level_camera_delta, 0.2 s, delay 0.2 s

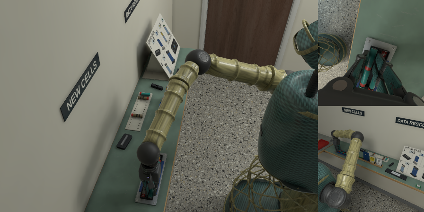R -55 1086 694, 1 100 0, -98 1 19, 22. Base. Camera 1981, -1 67 75, 100 2 0

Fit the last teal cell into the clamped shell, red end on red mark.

R491460552500514500504 B500500500
